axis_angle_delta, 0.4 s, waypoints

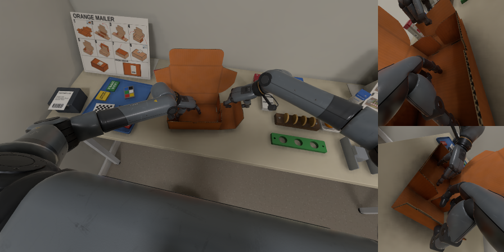R 597 -105 80, 18 1 -98, -5 100 0, 26, tips 17 15 108, 26 72 109, 6 44 75, -13 40 66. L 550 108 15, 6 1 -100, -56 83 -3, 73, tips 17 16 120, 29 -103 124, 6 -44 75, -13 -40 67. Base. Camera 111 13 671, 49 10 -87, 21 -98 0

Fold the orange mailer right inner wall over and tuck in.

right position: 0.3 -0.8 0.0; rotation: -0.36 0.93 -0.11 0.3; gripper: 2.2; thumb: 0.0 0.0 0.0; index: -0.1 -0.9 0.0; middle: 0.0 0.0 -0.1; ring: 0.0 0.0 0.0
left position: -0.2 0.4 -1.7; rotation: 0.67 0.75 0.01 0.7; gripper: 5.7; thumb: 0.0 -0.8 0.2; index: -0.2 1.3 0.2; middle: 0.0 0.0 0.0; ring: 0.0 0.0 0.0
base: 0.0 0.0 0.0
